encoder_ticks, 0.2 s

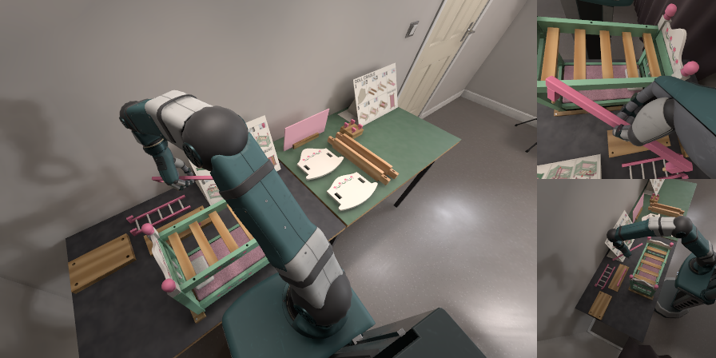R joints -23 38 76 84 -121, 543 162 343, 24 -46 -86, -80 40 -44, 7, tips 15 36 124, 21 58 126, 4 58 125. Torso joints 727. Base. Camera 9 139 895, 57 -29 -77, -45 -89 0
1790,2478,2913,3009,667,7,15,36,124,21,58,126,4,58,125,727,0,0,2048

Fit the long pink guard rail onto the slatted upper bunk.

1791,2456,2942,3104,496,0,17,51,119,20,47,122,4,52,123,727,0,0,2048
